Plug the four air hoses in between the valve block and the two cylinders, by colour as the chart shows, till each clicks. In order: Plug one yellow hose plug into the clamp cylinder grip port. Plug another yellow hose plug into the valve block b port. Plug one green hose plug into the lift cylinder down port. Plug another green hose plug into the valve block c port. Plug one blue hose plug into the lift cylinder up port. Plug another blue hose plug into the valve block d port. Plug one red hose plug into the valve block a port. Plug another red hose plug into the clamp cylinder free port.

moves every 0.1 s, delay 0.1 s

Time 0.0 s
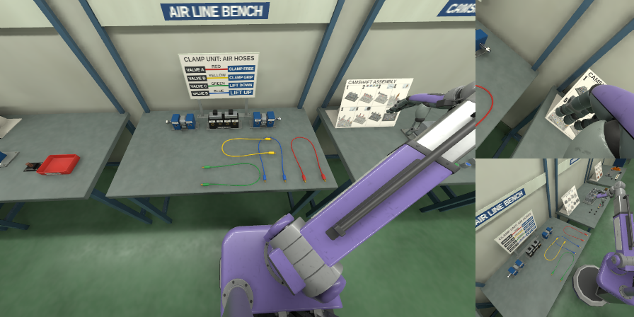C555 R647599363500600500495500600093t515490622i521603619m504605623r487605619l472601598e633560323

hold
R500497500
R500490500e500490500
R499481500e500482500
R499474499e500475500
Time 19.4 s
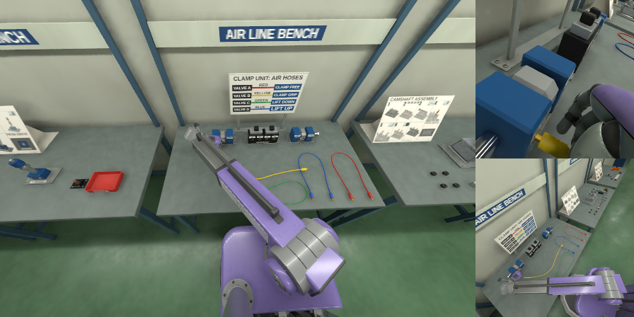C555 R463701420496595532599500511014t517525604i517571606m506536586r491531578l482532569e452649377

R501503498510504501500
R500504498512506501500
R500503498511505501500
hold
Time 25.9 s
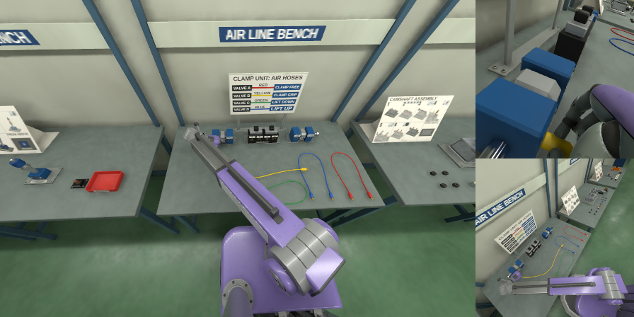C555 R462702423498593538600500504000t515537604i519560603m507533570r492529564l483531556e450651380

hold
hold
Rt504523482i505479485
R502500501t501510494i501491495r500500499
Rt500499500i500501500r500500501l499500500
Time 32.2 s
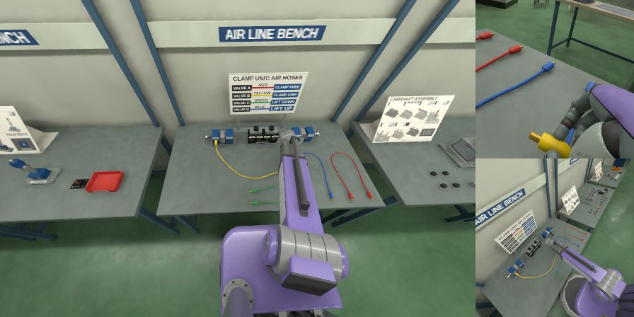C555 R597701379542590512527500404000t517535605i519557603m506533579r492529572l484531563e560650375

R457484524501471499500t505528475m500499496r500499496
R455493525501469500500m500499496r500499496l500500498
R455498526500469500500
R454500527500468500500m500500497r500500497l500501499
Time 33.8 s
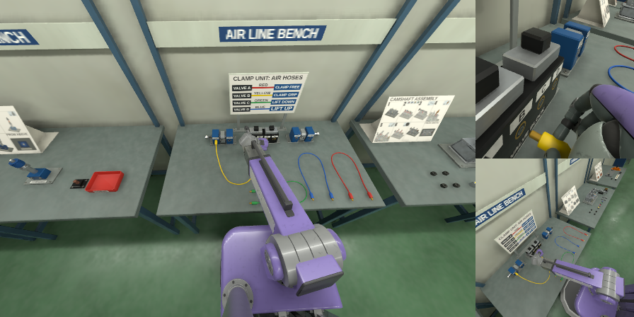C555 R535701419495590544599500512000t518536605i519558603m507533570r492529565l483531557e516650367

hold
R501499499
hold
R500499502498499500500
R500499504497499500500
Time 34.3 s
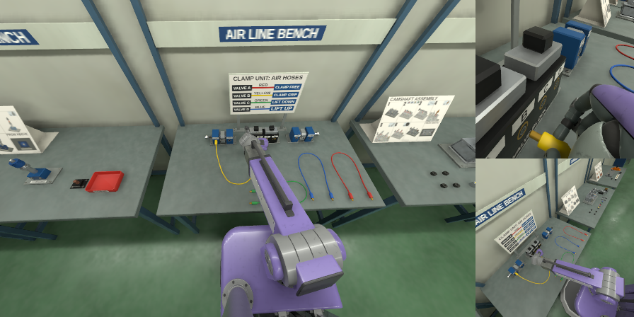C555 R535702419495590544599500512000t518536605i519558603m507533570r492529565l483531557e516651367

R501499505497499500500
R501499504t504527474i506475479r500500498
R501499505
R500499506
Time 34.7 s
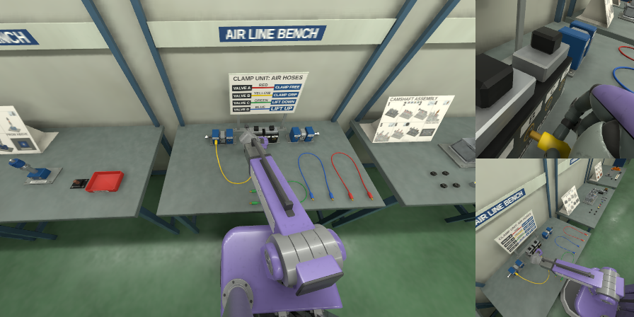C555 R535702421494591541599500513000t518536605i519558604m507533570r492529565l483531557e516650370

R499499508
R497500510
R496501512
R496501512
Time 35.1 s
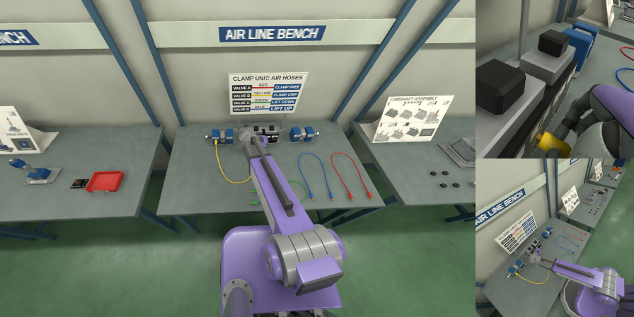C555 R534702424495591541599500513000t517536605i519559604m507533570r492529564l483531557e515650373

R496502513t505526477i507474476
R496502512
R497502510
hold
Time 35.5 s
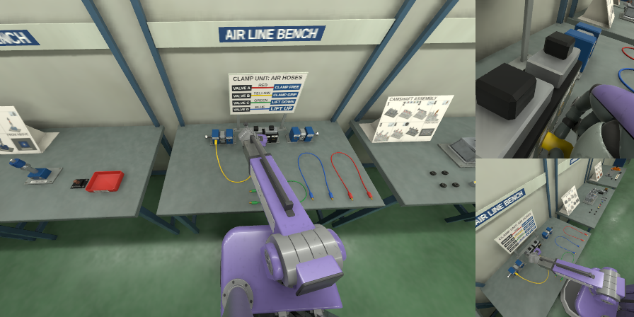C555 R534701427495591541599500512000t515537604i519560603m507533570r492529564l483531557e514650376

R499501506
R501501502
R502500499
R502500497
R502500497
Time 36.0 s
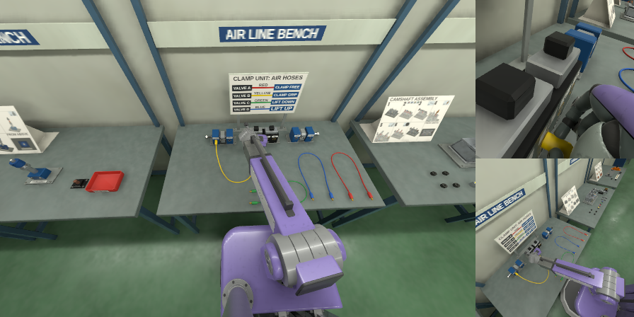C555 R534701426494591542599500513000t516537604i519560603m507533570r492529564l483531557e515650374

hold
R502499498500500500500
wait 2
R502499499t502515491i503485491r500500499
R502499500t499500500i500501500r500500499l500500499
Rt500499500i500501500r499500500l499500500
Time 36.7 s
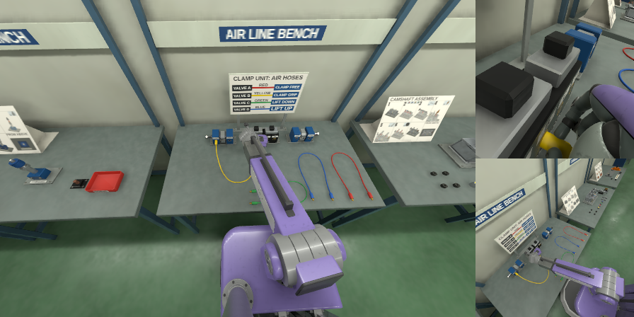C555 R534702425494591541599500513000t517537605i519560603m507533570r492529564l483531557e515650374

Rr499500500l500500501
Rt501500499i500501500r500500501l500500501
R501500500t501499499r501500500
Rt500497499i499503500l501500500
R501497499t500497499i499503500r500500499
R501491498t500492499i498507501m500501506r499500503l500500505
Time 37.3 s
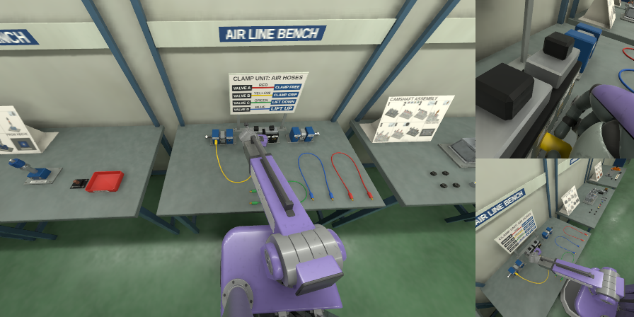C555 R534701425494591541599500513000t517534605i519563603m507533570r493529565l483531557e515650374

R497483493500498500500t501492500i499507502m500501507r499501506
R489477488500495500500i499505501m500502508l500501510
R476478481500489500500i500502501m500500508l500500506
R462486476501482500500m499502509r500501503l500501503
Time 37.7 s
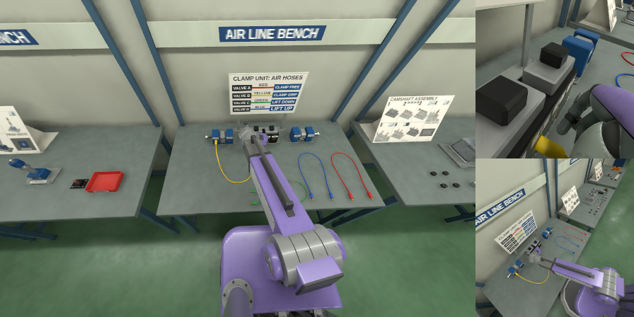C555 R532696423493591541599500516012t517525604i517570605m507534577r492529570l482530562e514645371

R452494473501477500500m499501506r500501503l500501502
R448497473500475501500t500501500m499502505r500501503l500501502
R446499474500475501500r500501503l500501502
R445500476500475501500m500501502r500501503l500501502
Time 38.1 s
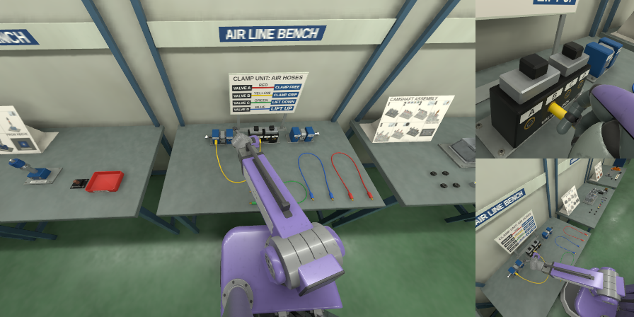C555 R514692413482591538590500543013t517524604i518571605m506535585r492530574l482531566e508642356

R444500478500475501500l500501504
R444499479500475501500
R443499479500474501500
R443499480500475502500
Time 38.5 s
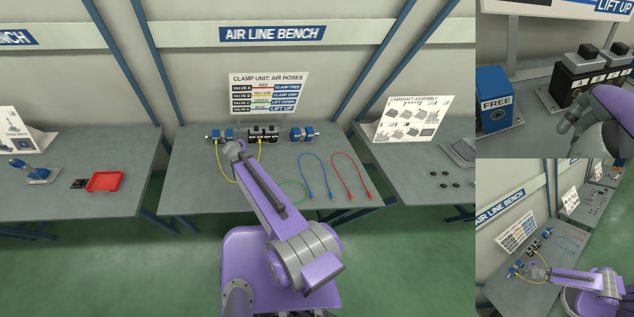C555 R491692404471591530570499571013t517525604i518571605m506536587r492531577l482532569e499642345

R443499480500475502500
R443499478500475502500
R444500476500475502500
R445500473500474502500
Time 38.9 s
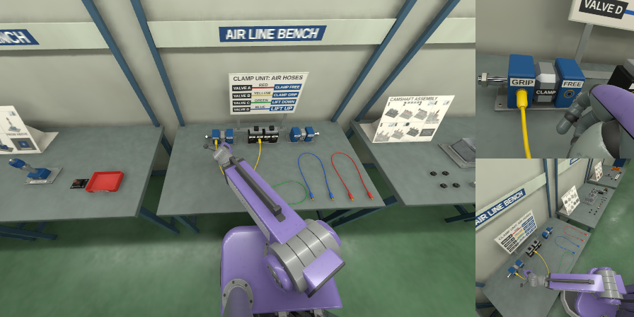C555 R467692395462590518542500591013t517525604i518571605m506536587r492532578l482532570e491641338

R447500470500474501500
R449500467500474501500
R455501466499476502500
R463502466499479502500
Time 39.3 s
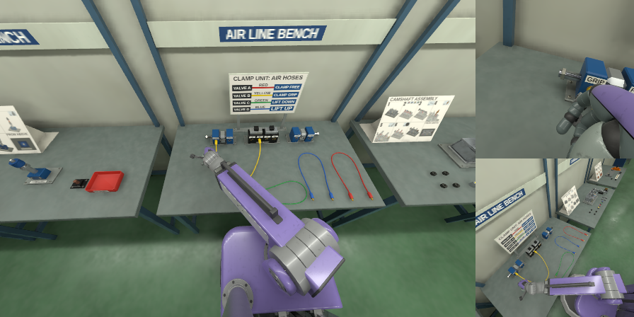C555 R445692382457590504508499600013t517525604i518571605m506536587r492532578l482532570e483642333

R474502472500484502500
R485502480500489501500
R494501488499494501500
R499500495
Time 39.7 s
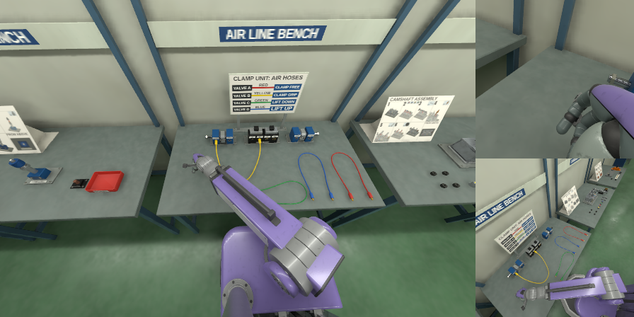C555 R434693371457590494485499599013t517525604i518571605m506536587r492532578l482532570e479643329

hold
hold
hold
hold
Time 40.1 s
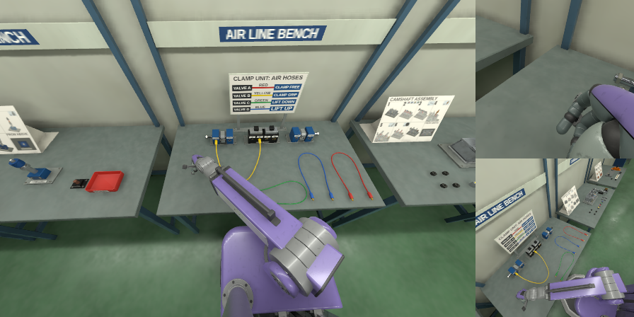C555 R433694369456590492483500599013t517525604i518571605m506536587r492532578l482532570e479643328

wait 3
B499498500
B497492500
B494483500
R502498500 B490474499
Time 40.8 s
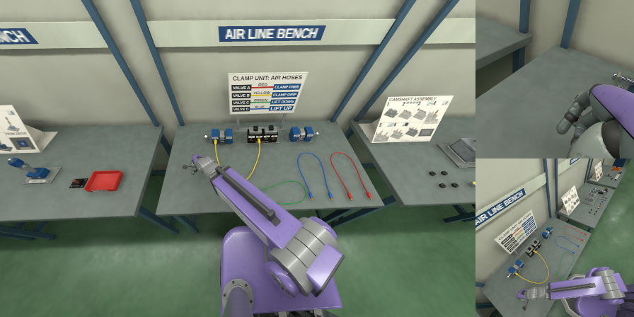C555 R434694369456590492483500599013t517525604i518571605m506536587r492532578l482532570e479643328

B487466499
B484459499
B482452499
B480446498
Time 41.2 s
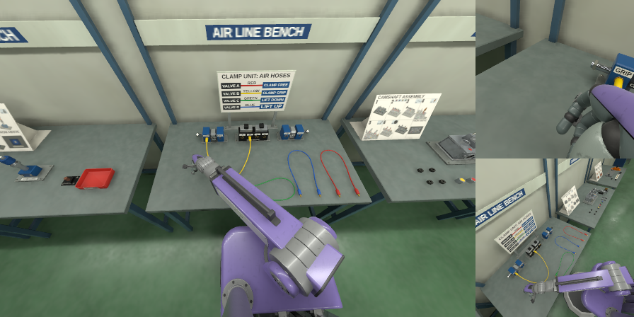C555 R434694370456590492483500599013t517525604i518571605m506536587r492532578l482532570e477643329

B478441498
B477439499
B476436499
B476436498
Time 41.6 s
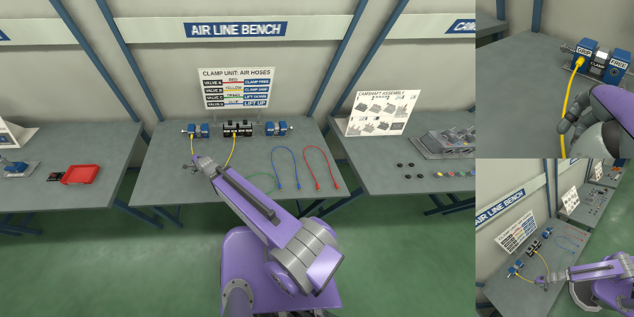C555 R433693370456590492483500599013t517525604i518571605m506536587r492532578l482532570e476643330

B476436498
B477440498
B478443499
B480448499
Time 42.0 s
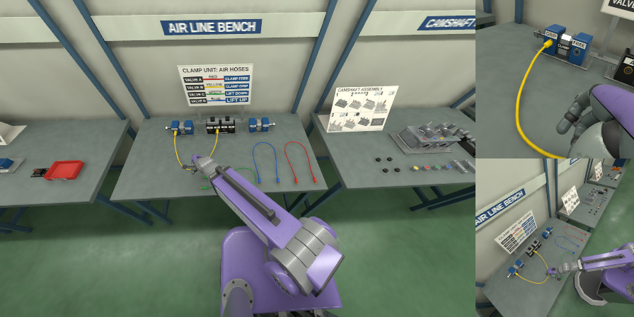C555 R433693370456590492483500599013t517525604i518571605m506536587r492532578l482532570e476643330

B482454499
B485460499
B488468499
B491476499
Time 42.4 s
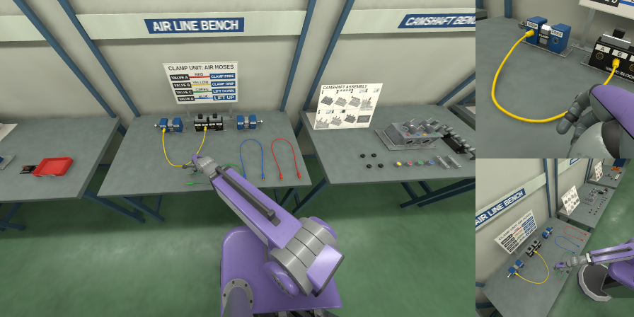C555 R433693370456589492483500599013t517525604i518571605m506536587r492532578l482532570e477643329

B494485500
hold
R500500500
hold
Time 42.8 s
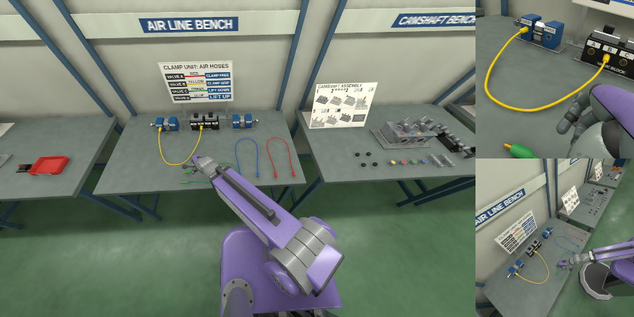C555 R433693370456589492483500599013t517525604i518571605m506536587r492532578l482532570e479643329

hold
hold
R498501500
R493504501
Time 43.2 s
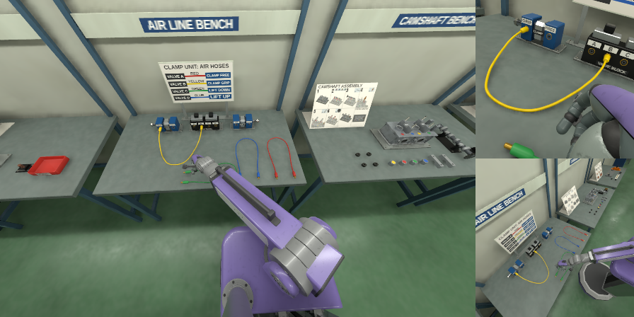C555 R433694370456590492483500599013t517525604i518571605m506536587r492532578l482532570e479643328

R486510503
R481514504
R479521504
R481526503
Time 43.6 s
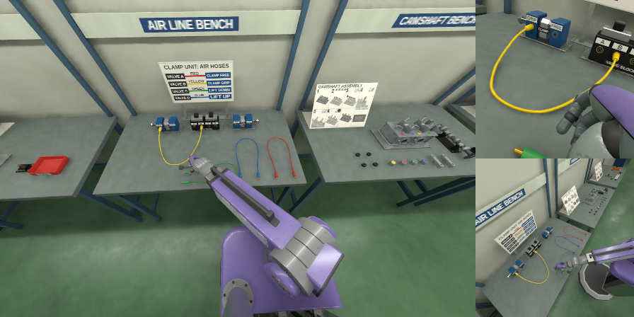C555 R427698371456590492483500599013t517525604i518571605m506536587r492532578l482532570e474646330

R489528502
R496527501t500502500i500498500
R501521500t500505500i500495500
R502514499
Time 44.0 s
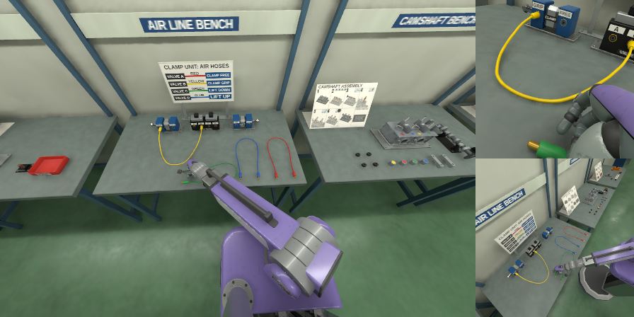C555 R422710372456590492483500599012t518526604i518570605m506536587r492532578l482532570e469656332

R501505500i500495499
R501501500i501495499
R501499500500499500500t500501500i501495499
Rt500502500i501495499
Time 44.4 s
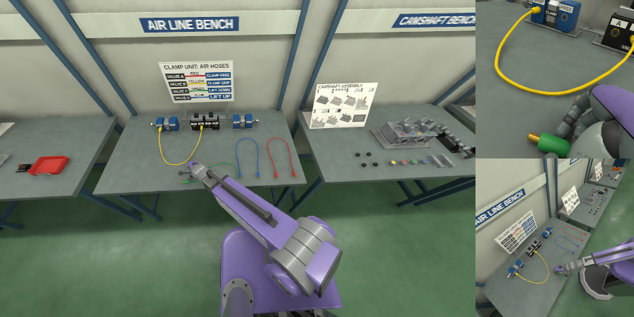C555 R422712372456590492483500599004t517530604i518564605m506536587r492532578l482532570e469659332

Rt500503500i500495499
Rt500504500i500495499
Rt501505497i501495497m500500499
R501496500t502516490i503485489m500499496r500499496l501499498
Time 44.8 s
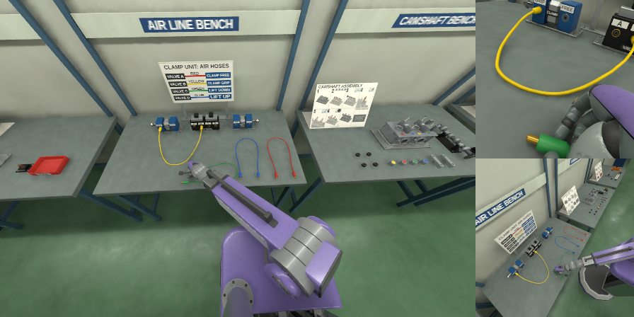C555 R422712372456590492482500598001t517532605i519560605m506536587r492532578l482532570e469659332

R501490500t504525482i506477480m500498496l501499496
R503480504500502500500t504527481i506476479m500498496r500499496l502499496
R508470513500506500500t503529479i505476480m500498496r500499496l502500496
R515465526500511500500t502530477i505478482m500498496r500499496l502500496
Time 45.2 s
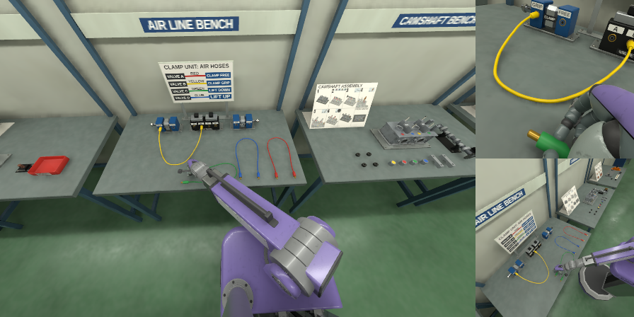C555 R423707373456590493484500599000t519533605i519556602m506534582r492531574l483531566e469656333

R523466539500516500500m500499496r500499496l501499496
R528474548501520500500t503529475i506477480m501499496r500499496l501499496
R530483554501523499500m501499496r500499496l500499496
R531491556501524499500i506476479m500499496r500499496
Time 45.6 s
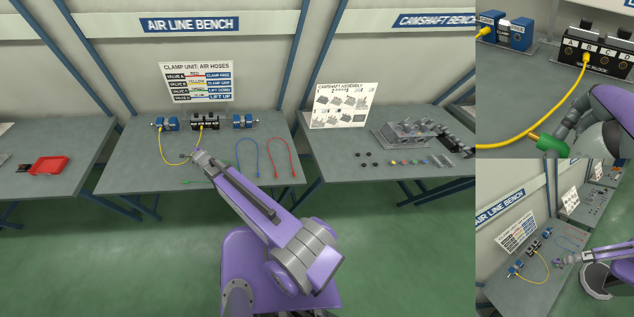C555 R432695390456590503508500600000t518535606i519558603m507533577r492529570l484530561e471645340

R532495557501524499500m500499496r500499496
R534497556500524499500m500500496r500500496l500501498
R536498554500525499500
R539499551501525499500
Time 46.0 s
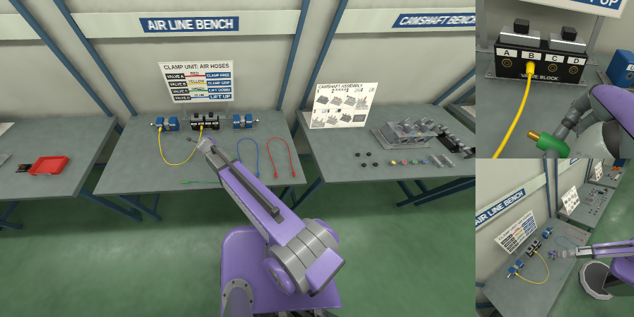C555 R445693413460590516539501592000t518535606i519558603m507532573r492528566l483530557e472644355

R544500547501526499500t503528474m500501498r499500497
R549500540501526499500
R555499534500526499500
R558499526500525499500
